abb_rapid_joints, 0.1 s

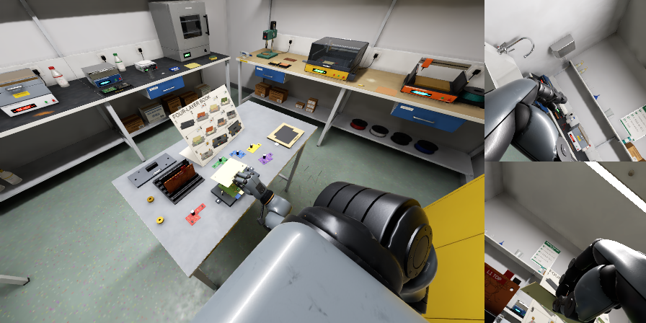R joints -36 26 -10 105 12 45 6, 425 -318 106, 94 17 -30, 30 7 95, 0, tips 16 32 124, 23 43 115, 6 44 116, -13 38 59. L joints -28 12 70 122 -70 54 -142, 297 521 451, 83 -53 15, -54 -84 1, 96, tips 17 13 122, 29 -106 123, 6 -107 125, -18 -107 121. Torso joints 760. Base. Head -44 47. Camera 107 -55 664, 49 -47 -73, -69 -72 0
T_ROB_R: MoveAbsJ [-36.5,25.8,-10.3,104.7,12.4,44.9,5.7], vmax, fine, tool0;
T_ROB_R: g_MoveTo 0.0;
T_ROB_R: Set_thumb [16.2,32.3,124.1];
T_ROB_R: Set_index [23.3,42.8,114.6];
T_ROB_R: Set_middle [5.6,44.5,116.1];
T_ROB_R: Set_ring [-13.0,37.6,59.3];
T_ROB_L: MoveAbsJ [-27.9,11.7,70.1,122.1,-69.8,54.5,-141.9], vmax, fine, tool0;
T_ROB_L: g_MoveTo 96.0;
T_ROB_L: Set_thumb [16.8,12.6,122.0];
T_ROB_L: Set_index [29.1,-106.0,123.5];
T_ROB_L: Set_middle [5.6,-106.9,124.6];
T_ROB_L: Set_ring [-18.0,-107.0,121.0];
Set_torso [759.6];
Set_base [0.0,0.0,0.0];
Set_head [-44.0,47.1];

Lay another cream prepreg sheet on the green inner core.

T_ROB_R: MoveAbsJ [-33.8,22.8,-11.8,93.7,13.5,57.5,3.7], vmax, fine, tool0;
T_ROB_R: Set_thumb [17.7,55.3,115.9];
T_ROB_R: Set_index [22.4,34.0,108.0];
T_ROB_R: Set_middle [5.6,36.7,110.8];
T_ROB_R: Set_ring [-13.1,38.0,59.5];
